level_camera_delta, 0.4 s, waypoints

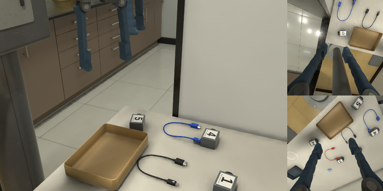R -78 194 561, 3 100 -2, 81 -1 59, 78. L -23 185 796, 7 100 -4, -32 -1 -95, 44. Camera 476, 0 45 89, 100 1 0

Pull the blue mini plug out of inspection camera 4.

R566556525502579493500 L523559468494506488475
